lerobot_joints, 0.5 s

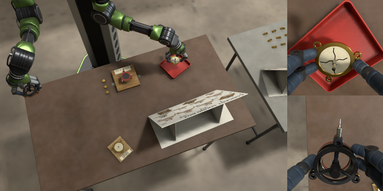R joints -30 21 94 -39 -100 -118, 561 -23 280, 0 0 -100, -71 70 0, 50, tips 0 -35 146, 12 32 147, -12 34 147. L joints 87 -11 97 -12 -47 -161, 80 594 67, -1 -1 -100, -19 98 0, 51, tips 0 34 145, 12 -35 146, -12 -33 147. Torso joints 828. Base. Camera 885 635 1341, -38 -12 -92, -27 96 -1
{"right_j1.pos": -29.8, "right_j2.pos": 20.7, "right_j3.pos": 94.4, "right_j4.pos": -38.7, "right_j5.pos": -99.6, "right_j6.pos": -117.8, "right_grip.pos": 40, "right_thumb_x.pos": 0.0, "right_thumb_y.pos": -34.7, "right_thumb_z.pos": 145.6, "right_index_x.pos": 11.5, "right_index_y.pos": 31.9, "right_index_z.pos": 146.7, "right_middle_x.pos": -11.5, "right_middle_y.pos": 33.9, "right_middle_z.pos": 146.8, "left_j1.pos": 87.5, "left_j2.pos": -11.0, "left_j3.pos": 96.7, "left_j4.pos": -12.3, "left_j5.pos": -47.4, "left_j6.pos": -161.2, "left_grip.pos": 40, "left_thumb_x.pos": 0.0, "left_thumb_y.pos": 34.4, "left_thumb_z.pos": 145.2, "left_index_x.pos": 11.5, "left_index_y.pos": -34.7, "left_index_z.pos": 146.4, "left_middle_x.pos": -11.5, "left_middle_y.pos": -32.7, "left_middle_z.pos": 146.6, "t1.pos": 828.3, "forward.pos": 0.0, "left.pos": 0.0, "turn_left.pos": 0.0}

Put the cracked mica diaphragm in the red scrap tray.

{"right_j1.pos": -29.8, "right_j2.pos": 20.7, "right_j3.pos": 94.5, "right_j4.pos": -38.7, "right_j5.pos": -99.6, "right_j6.pos": -117.9, "right_grip.pos": 28, "right_thumb_x.pos": 0.0, "right_thumb_y.pos": -26.1, "right_thumb_z.pos": 144.2, "right_index_x.pos": 11.5, "right_index_y.pos": 24.3, "right_index_z.pos": 145.4, "right_middle_x.pos": -11.5, "right_middle_y.pos": 25.2, "right_middle_z.pos": 145.5, "left_j1.pos": 86.6, "left_j2.pos": -9.1, "left_j3.pos": 87.6, "left_j4.pos": -14.8, "left_j5.pos": -40.5, "left_j6.pos": -157.6, "left_grip.pos": 29, "left_thumb_x.pos": 0.0, "left_thumb_y.pos": 26.6, "left_thumb_z.pos": 143.8, "left_index_x.pos": 11.5, "left_index_y.pos": -28.0, "left_index_z.pos": 145.5, "left_middle_x.pos": -11.5, "left_middle_y.pos": -27.6, "left_middle_z.pos": 145.9, "t1.pos": 828.4, "forward.pos": 0.1, "left.pos": -0.1, "turn_left.pos": 0.0}
